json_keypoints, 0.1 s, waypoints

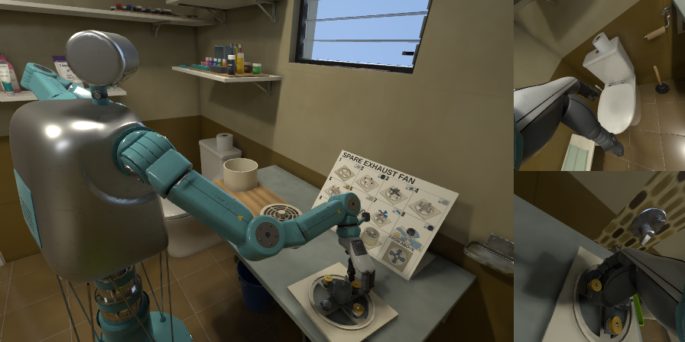R 403 -641 43, 0 -1 -100, -58 -82 0, 23, tips 14 28 124, 24 67 125, 6 65 125. L 366 446 157, 0 0 -100, -91 -42 0, 96, tips 15 12 123, 21 -106 124, 4 -106 125. Base. Camera -194 -767 627, 69 59 -42, 66 -75 4
{"right": {"points": [402.6, -640.6, 163.0, 415.5, -623.8, 42.9, 390.6, -659.1, 43.1], "thumb": [14.4, 27.9, 123.9], "index": [24.3, 66.8, 125.4], "middle": [5.6, 65.4, 124.7]}, "left": {"points": [365.9, 446.8, 276.6, 313.6, 421.8, 156.6, 418.6, 471.0, 156.6], "thumb": [15.2, 11.9, 123.1], "index": [21.2, -105.6, 124.3], "middle": [4.1, -106.2, 125.3]}, "base": [0.0, 0.0, 0.000]}

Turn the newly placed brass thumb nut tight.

{"right": {"points": [402.1, -641.8, 165.7, 407.0, -620.5, 45.7, 396.9, -663.7, 45.8], "thumb": [14.6, 27.8, 123.9], "index": [24.3, 67.3, 125.4], "middle": [5.6, 65.7, 124.8]}, "left": {"points": [365.7, 446.3, 276.9, 312.9, 421.7, 157.0, 418.3, 470.1, 156.7]}, "base": [0.0, 0.3, 0.000]}
